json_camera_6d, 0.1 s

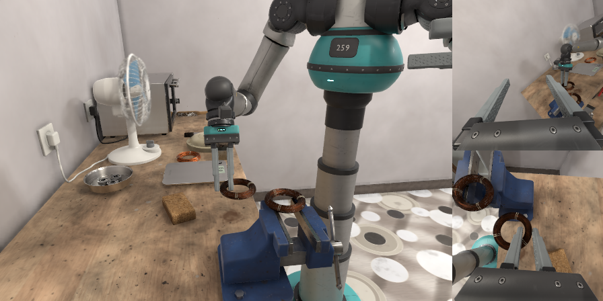R -5 81 656, 5 99 -14, -100 4 -4, 20. L 236 -120 332, -94 -4 35, 34 7 94, 80. Camera 447, -2 -93 -37
{"right": {"position": [-0.005, 0.081, 0.656], "rotation": [0.034, -0.145, -0.989, -0.998, 0.042, -0.041], "gripper": 0.020}, "left": {"position": [0.236, -0.120, 0.332], "rotation": [0.066, -0.996, 0.055, 0.343, 0.074, 0.936], "gripper": 0.080}}

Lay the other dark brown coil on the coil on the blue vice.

{"right": {"position": [0.014, 0.051, 0.626], "rotation": [0.124, -0.150, -0.981, -0.987, 0.080, -0.138], "gripper": 0.000}, "left": {"position": [0.236, -0.120, 0.331], "rotation": [0.066, -0.996, 0.055, 0.343, 0.075, 0.936], "gripper": 0.080}}
